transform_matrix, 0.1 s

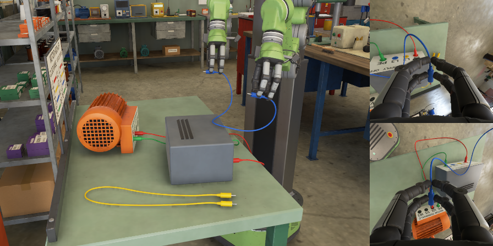R 408 78 260, 28 24 -93, 60 71 37, 0, tips 18 -7 147, 18 9 147, -18 11 147, -18 -13 146. L 534 387 259, 40 18 -90, 50 78 38, 0, tips 18 5 147, 18 -9 147, -18 -13 146, -18 11 146. Base. Camera 1353 950 558, -62 -69 -37, -74 67 -1
right matrix: -0.751 0.597 0.283 0.408 0.658 0.714 0.240 0.078 -0.059 0.366 -0.929 0.260; gripper: 0.000; thumb: 0.018 -0.007 0.147; index: 0.018 0.009 0.147; middle: -0.018 0.011 0.147; ring: -0.018 -0.013 0.146
left matrix: -0.766 0.501 0.402 0.534 0.602 0.778 0.178 0.387 -0.224 0.378 -0.898 0.259; gripper: 0.000; thumb: 0.018 0.005 0.147; index: 0.018 -0.009 0.147; middle: -0.018 -0.013 0.146; ring: -0.018 0.011 0.146
base: 0.000 0.000 0.000

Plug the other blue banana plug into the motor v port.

right matrix: -0.762 0.613 0.209 0.401 0.646 0.743 0.174 0.077 -0.048 0.267 -0.962 0.214; thumb: 0.018 0.007 0.140; index: 0.018 -0.014 0.136; middle: -0.018 -0.010 0.137; ring: -0.018 0.007 0.138
left matrix: -0.781 0.541 0.312 0.514 0.601 0.788 0.135 0.368 -0.173 0.293 -0.940 0.215; thumb: 0.018 -0.010 0.140; index: 0.018 0.014 0.135; middle: -0.018 0.006 0.138; ring: -0.018 -0.009 0.137
